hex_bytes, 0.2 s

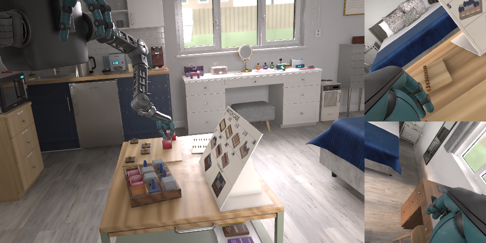R -192 -17 625, 0 100 0, 91 0 -41, 96, tips 15 -12 123, 21 106 124, 4 106 125, -13 107 122. L -113 500 1495, 10 99 0, -99 10 -7, 13, tips 15 -33 124, 24 -61 126, 7 -61 126, -10 -40 66. Base. Camera 590, -2 28 96, 100 7 0

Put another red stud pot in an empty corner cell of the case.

800800800800800800000800800800800800800800800800800800800800800800800800800DBB800800800800800800800800800800800800800800800
